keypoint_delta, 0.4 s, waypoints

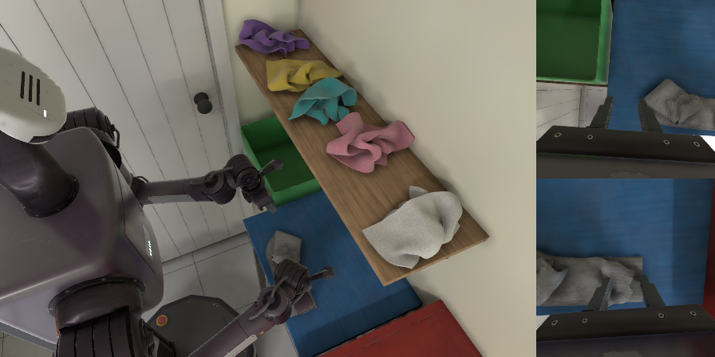R 46 977 314, 13 99 5, 38 0 -93, 46. L -35 887 585, 32 94 12, 37 0 -93, 40. Base. Camera 1800, -4 79 61, 100 5 0

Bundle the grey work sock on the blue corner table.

R501505500 L500500500 B500500500
